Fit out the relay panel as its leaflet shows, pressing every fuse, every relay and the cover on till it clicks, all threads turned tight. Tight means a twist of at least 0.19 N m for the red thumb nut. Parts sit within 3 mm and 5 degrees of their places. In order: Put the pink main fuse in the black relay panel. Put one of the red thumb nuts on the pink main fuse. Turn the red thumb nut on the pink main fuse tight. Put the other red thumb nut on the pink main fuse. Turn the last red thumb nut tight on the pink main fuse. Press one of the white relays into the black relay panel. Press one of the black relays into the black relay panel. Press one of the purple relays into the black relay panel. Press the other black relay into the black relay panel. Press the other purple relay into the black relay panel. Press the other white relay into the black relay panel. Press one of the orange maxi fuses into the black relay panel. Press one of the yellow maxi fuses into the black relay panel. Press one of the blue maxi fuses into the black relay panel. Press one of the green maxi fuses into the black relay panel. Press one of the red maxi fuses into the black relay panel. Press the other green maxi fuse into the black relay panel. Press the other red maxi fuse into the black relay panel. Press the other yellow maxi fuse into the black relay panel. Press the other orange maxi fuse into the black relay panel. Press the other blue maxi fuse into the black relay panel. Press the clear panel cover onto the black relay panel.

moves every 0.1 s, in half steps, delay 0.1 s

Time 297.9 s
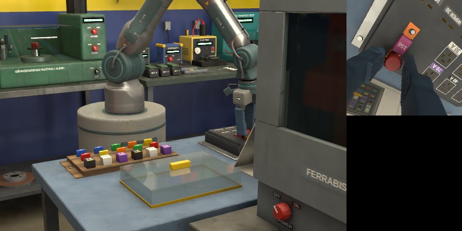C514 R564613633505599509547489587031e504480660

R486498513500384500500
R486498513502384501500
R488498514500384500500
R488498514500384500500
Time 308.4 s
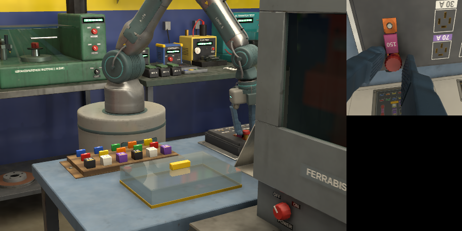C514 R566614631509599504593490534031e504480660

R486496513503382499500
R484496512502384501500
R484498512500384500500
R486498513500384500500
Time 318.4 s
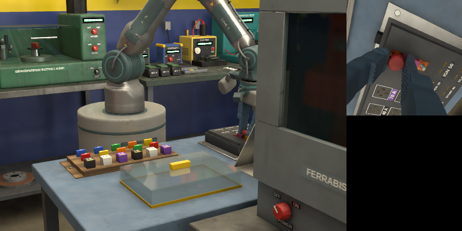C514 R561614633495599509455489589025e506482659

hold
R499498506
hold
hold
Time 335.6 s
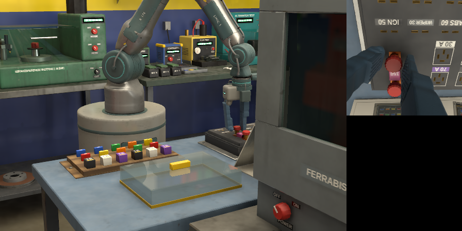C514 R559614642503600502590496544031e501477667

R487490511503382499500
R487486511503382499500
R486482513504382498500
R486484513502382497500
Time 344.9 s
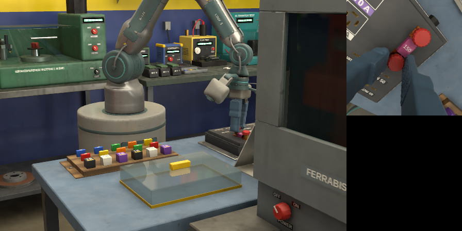C514 R554613638495599491447489416025e502476668

R506498490500580500500
R508496486500602500500
R508496486500612500500
R508496486500614500500
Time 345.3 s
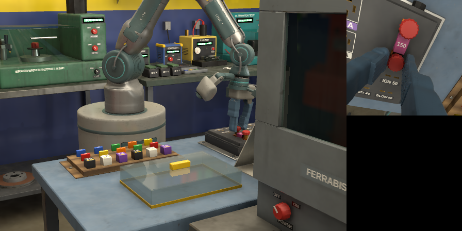C514 R553613639491599495408489462025e502477667

R508496486500614500500
R508496486500616500500
R508496486500614500500
R509496489500614500500
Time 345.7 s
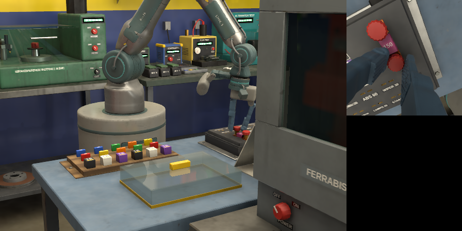C514 R553613642490599503409490541025e502477666

R509496489498614499500
R509496489498614499500
R507496488500614500500
R506496490500614500500
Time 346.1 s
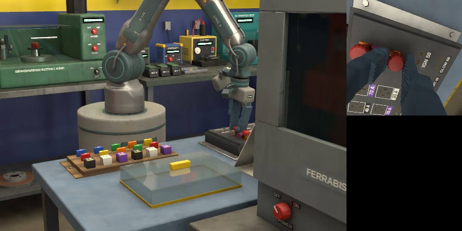C514 R555613644496599509466490594025e502477665

R506496490498614499500
R506496490497614501500
R506496490497616501500
R506496490497616501500
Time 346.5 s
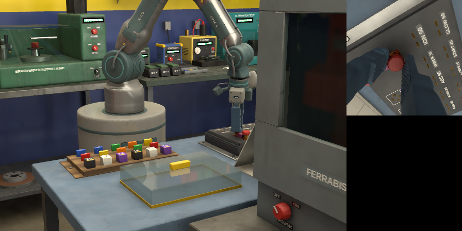C514 R557613643504599510545490589025e500476665

R504496489498614499500
R504496489500614500500
R504496489498614499500
R504496489498614499500
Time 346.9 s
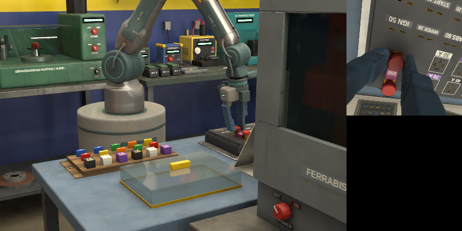C514 R559613641509599504595490528025e499476666

R502496488498614499500
R502496488498616499500
R502496488498614499500
R503496486498614499500
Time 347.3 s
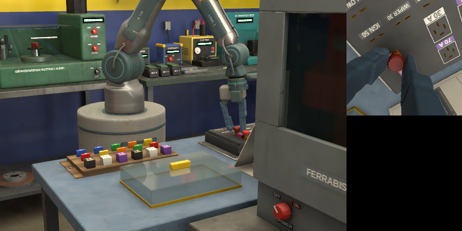C514 R559613639509599495586490450025e499475667

R503496486500614500500
R503494486500612500500
R504494489498594499500
R503494490498572499500
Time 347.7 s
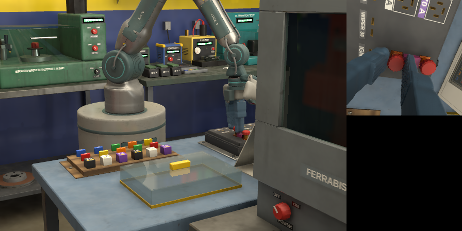C514 R557613637503599491525490404025e500476668

R503494495501540498500
hold
R501494498500502500500
hold
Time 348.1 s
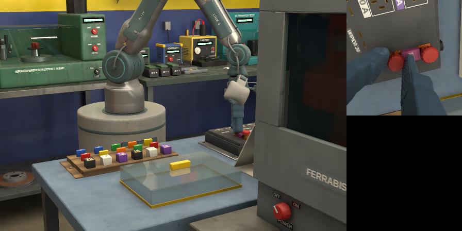C514 R556614637500599490501490401025e501476668

hold
hold
R503496499502498501510
R502498501502492501506
R501498503500474500500
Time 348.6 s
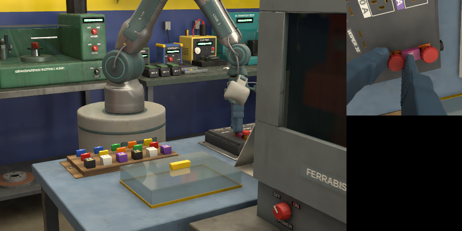C514 R556614637501600490503490401025e501476668

R500498504500450500500
R495498504500422500500
R490496506502400501500
R488496509502388501500
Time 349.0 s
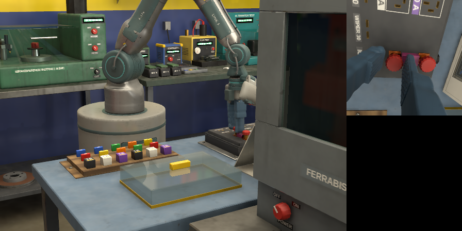C514 R558613637505599491550490414031e500476667

R488498509500384500500
R486498508500384500500
R486498508502386501500
R486496508502386501500
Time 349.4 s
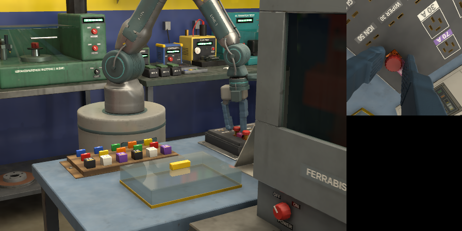C514 R560613640509600498597490477031e500476667

R486496508503384499500
R485498510503384499500
R484496512502386501500
R487492511502386501500
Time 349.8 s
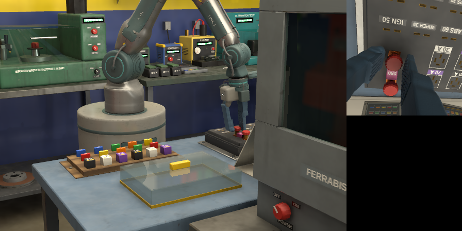C514 R559613643508600505583490554031e500476666

R487488511503384499500
R486484513501384498500
R486484513500386500500
R488488514500386500500
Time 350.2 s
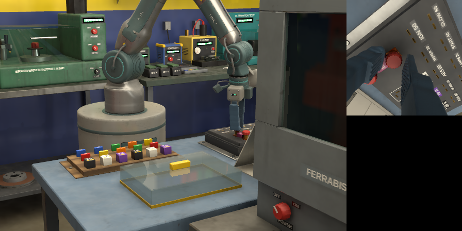C514 R556611645502600510518490598031e499475666

R488494514503386499500
R488498514503384499500
R488498514500386500500
R488498514500386500500
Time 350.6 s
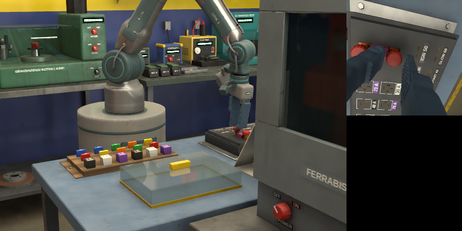C514 R554611644494599508441490580031e500476666

R489498515500386500500
R490504513500386500500
R490510513500386500500
R490512513502386501500
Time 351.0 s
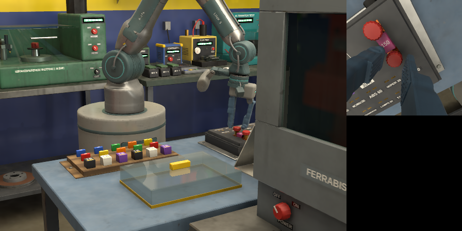C514 R552612641490599502401490513031e501477666

R490508513502386501500
R491502511500386500500
R492500509500388500500
R493498508502406501500
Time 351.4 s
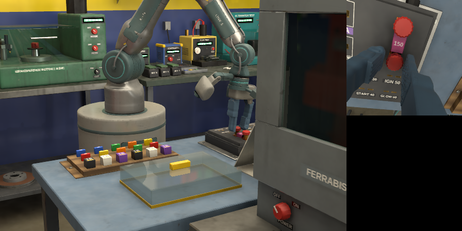C514 R553613638492599494423490437031e502477667

R495498504502428501488
R496496502502460501500
hold
hold
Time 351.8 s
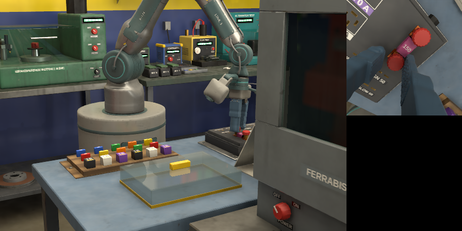C514 R554613637495599491448489415025e502476668

hold
R502496497499500502500
R502496497499504502493
R503496495499526502504
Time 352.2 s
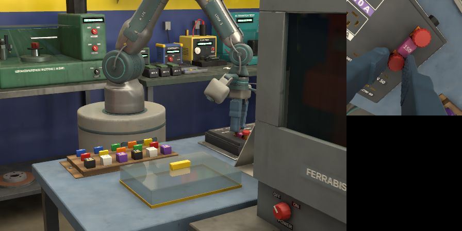C514 R554613638495599491447489416024e502476668

R505496491499552502500
R506496490500580500500
R508496486500602500500
R508496486500612500500
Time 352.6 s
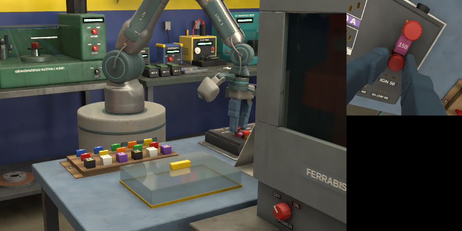C514 R553613639491599495412490453024e502477667

R508496486500614500500
R508496486500614500500
R508496486500614500500
R508496486500614500500
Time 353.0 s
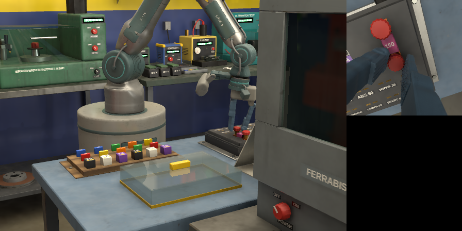C514 R553613641490599502405490531024e503477666

R510496487500614500500
R509496489500614500500
R509496489498614499500
R509496489498614499500
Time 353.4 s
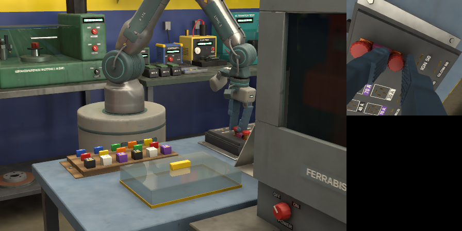C514 R554613643495599509457490590025e502477665

R509496489498614499500
R506496490500614500500
R506496490500614500500
R506496490497614501500
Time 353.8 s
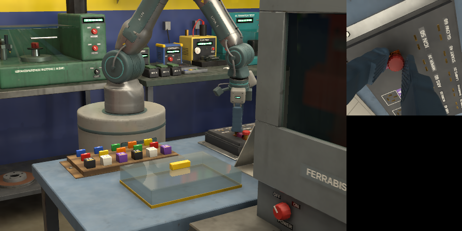C514 R557613644502599510536490593025e501477665

R506496490497614501500
R506496490498616499500
R504496489498616499500
R504496489498614499500
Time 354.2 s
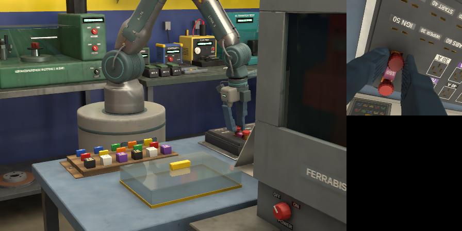C514 R559614642509599505592490538025e499476666

R504496489498614499500
R504496489498614499500
R504496489498614499500
R502496488498614499500
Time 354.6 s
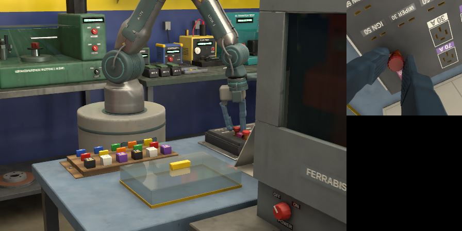C514 R559614639510599497591490460025e499475667

R503496486498614499500
R503494486498614499500
R503494486500612500500
R504494489500596500500
